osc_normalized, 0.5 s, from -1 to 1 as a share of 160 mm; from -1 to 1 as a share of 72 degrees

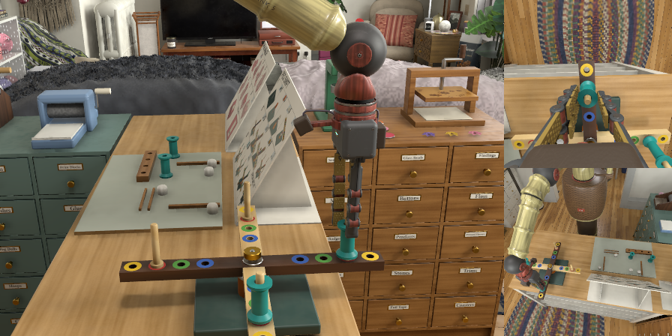R 844 -131 153, 0 0 -100, 2 -100 0, 33. Base. Camera 659 -956 574, 3 93 -37, 100 -4 -1

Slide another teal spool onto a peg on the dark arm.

[0.003, 0.001, 0.000, 0.000, 0.002, 0.000, 0.27, 0.000, 0.000, 0.000]
